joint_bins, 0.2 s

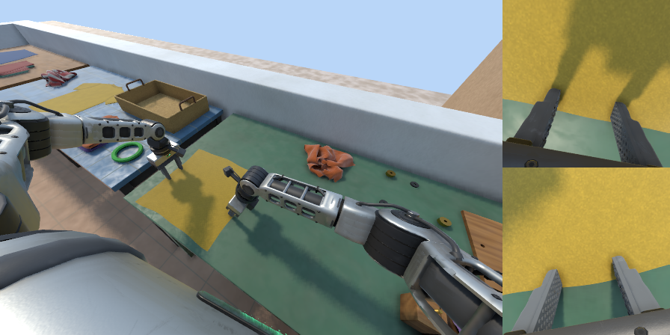R joints 56 -9 -93 68 58 -61 -1, 365 191 16, 5 34 -94, 99 -15 0, 54. L joints 69 68 -103 69 95 -57 -98, 411 505 13, 0 -1 -100, -99 16 0, 54. Torso joints 477. Base. Head 23 48. Camera 112 30 548, 62 26 -74, 38 -92 0

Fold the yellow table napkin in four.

128 128 128 128 128 129 128 108 128 128 128 128 128 128 128 108 128 128 128 128 128 128
